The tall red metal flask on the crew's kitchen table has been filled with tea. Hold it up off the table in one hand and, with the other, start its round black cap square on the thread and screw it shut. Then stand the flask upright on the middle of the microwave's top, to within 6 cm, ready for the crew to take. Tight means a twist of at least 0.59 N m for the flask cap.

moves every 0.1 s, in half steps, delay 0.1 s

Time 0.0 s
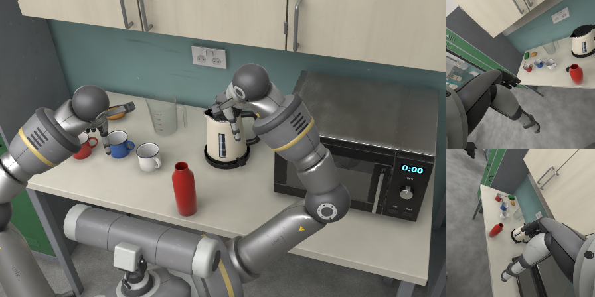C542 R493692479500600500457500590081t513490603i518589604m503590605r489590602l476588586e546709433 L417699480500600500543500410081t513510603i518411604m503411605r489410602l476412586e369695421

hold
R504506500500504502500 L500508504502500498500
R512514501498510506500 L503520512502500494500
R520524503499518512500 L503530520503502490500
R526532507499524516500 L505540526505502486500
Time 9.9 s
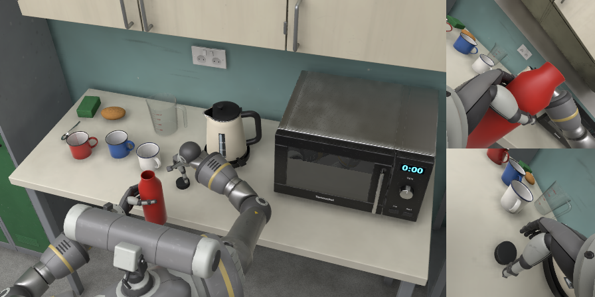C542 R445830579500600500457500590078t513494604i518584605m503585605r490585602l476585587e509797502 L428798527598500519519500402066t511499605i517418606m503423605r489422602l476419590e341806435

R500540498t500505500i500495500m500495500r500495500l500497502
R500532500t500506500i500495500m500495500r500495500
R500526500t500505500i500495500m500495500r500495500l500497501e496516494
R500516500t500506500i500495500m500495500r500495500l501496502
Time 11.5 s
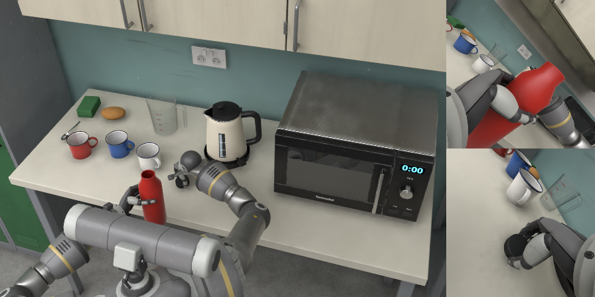C542 R445839579500600500457500590044t513513604i518569605m503568606r490563602l477565592e509802500 L428798527598500519519500402066t513499605i517418606m503423605r489423602l476420590e341806435

R498424494500498500500i499472493r500497500l500497500
R497412488500494500500i499471493
R495404482500490500500
R493402476500486500500 Lt502452488i500521501m501512499r500507501
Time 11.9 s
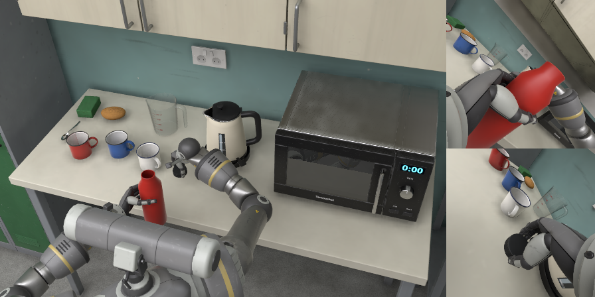C542 R444824577500600500455500589043t513514604i518569605m503568605r490562602l477563592e510796502 L428798527598500519519500402066t513499605i517418606m503423605r489423602l476421590e341806435

R490402472500484500500m501483495r500494499e501468510
R490402468500482500500e497470510
R488404469500482500500
R490404468500484500500r500500499 Li501518502m501513499r500506500
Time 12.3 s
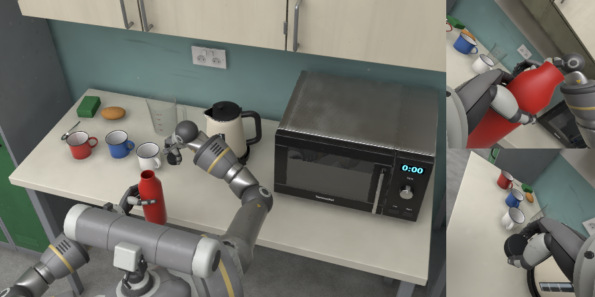C542 R442799571500600500443500582043t514514605i517569605m502568605r489559602l477562592e511788505 L428798527598500519519500402065t513499605i517420606m503423605r489423602l476420590e341806435

R488404469500482500500
R488406465500482500500
R486410457498482500500t502541483m502484496r501496499
R483422447498480500500
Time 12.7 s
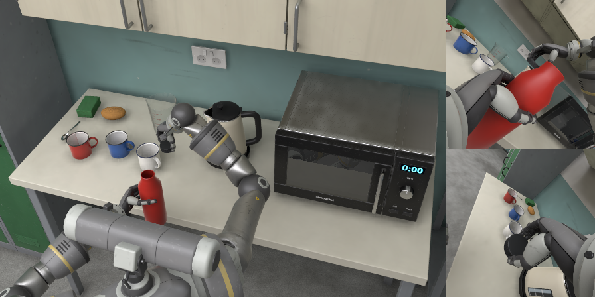C542 R439778563500600501433500574043t514514605i517569605m502568605r489560601l477562592e509779508 L428798527598500519519500402066t513498605i517418606m503423605r489422602l476420590e341806435

R481438439500480500500
R480458431500480500500
R478474425500482500500
R476488425500482500500e512490497
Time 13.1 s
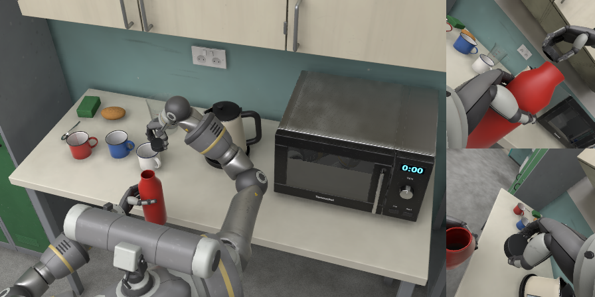C542 R435766549500600500422500563043t513513604i517569605m503568605r490559601l477562592e507774509 L428798527598500519519500402066t513498605i517418606m503423605r489422602l476420589e341806435

R476502425498484500500
R480508429498486500500
R483510439500488500500
R485508453500490500500
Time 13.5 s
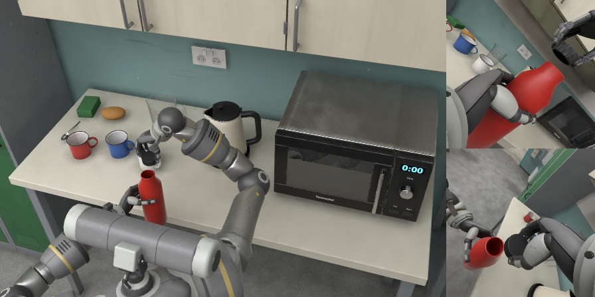C542 R430767533500600500415500553043t513513604i517569605m503568605r490559601l477562592e509773508 L428798527598500519519500402066t513498605i517418606m503423605r489422602l476420589e341806435

R490506464
R493502478500496502500
R497500490
R500500498498498500500
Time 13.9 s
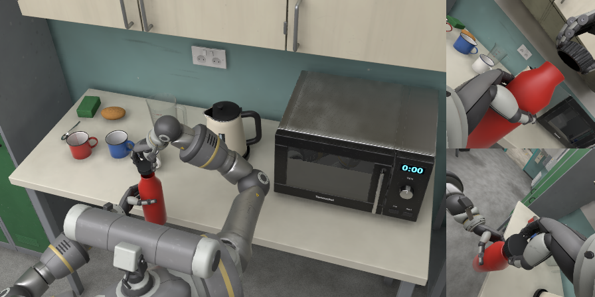C542 R428768526500600501413499549043t513513604i517569605m503568605r490559601l477562592e508774508 L428798527598500519519500402066t513498605i517418606m503423605r489422602l476420589e341806435

hold
hold
R496508502494500496500
R492516506487500491500
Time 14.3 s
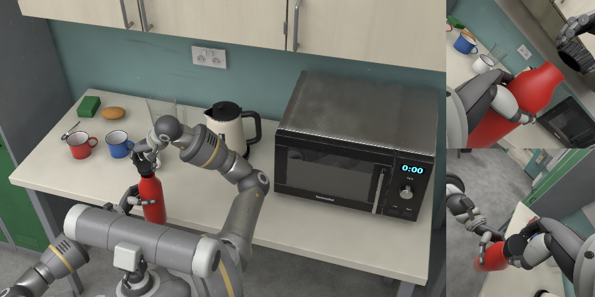C542 R428768526500600499413500549043t513513604i517569605m503568605r490559601l477562592e508774508 L428798527598500519519500402066t513498605i517418606m503423605r489422602l476420589e341806435

R492518508483500489500 Lt502453489r501507500l501504502
R492518508483500489500r500497500e486490505
R494516506487502487500e490478505
R496514502491500484500e486480505
